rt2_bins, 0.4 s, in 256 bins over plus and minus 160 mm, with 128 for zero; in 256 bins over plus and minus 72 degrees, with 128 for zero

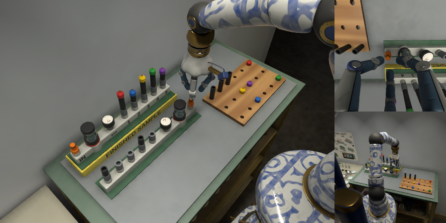R 522 62 145, 1 1 -100, 41 91 1, 30, tips 0 -23 146, 20 11 146, -20 11 146. Base. Camera 123 523 770, 48 -42 -77, -66 -75 -1

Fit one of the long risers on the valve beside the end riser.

0 131 62 111 128 128 128 202 128 128 128 128 128 128 128 128 128 128 128 128
